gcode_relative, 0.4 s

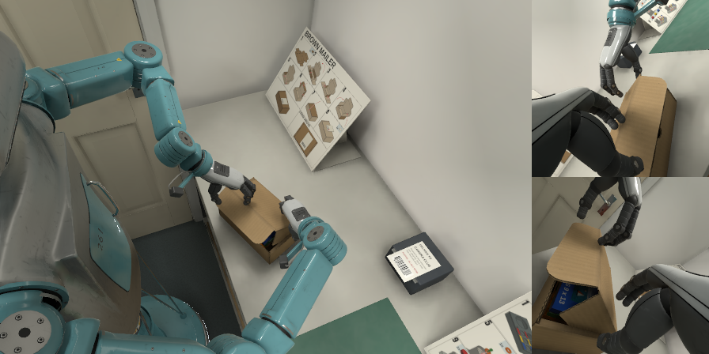R 535 -43 979, 9 25 -96, 5 96 26, 56, tips 15 12 124, 20 83 125, 4 83 125. L 412 57 1016, 5 -2 -100, -94 34 -5, 56, tips 15 -12 124, 21 -82 125, 4 -83 125. Base. Camera 281 -441 1781, 25 56 -79, 92 -38 2

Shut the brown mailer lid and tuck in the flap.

T1 G91 G1 X2.4 Y73.9 Z-43.2 A-11.4 B-0.4 C0.9 S56.6
T2 G91 G1 X-1.4 Y0.5 Z-1.8 A-0.3 B-1.0 C0.0 S55.1
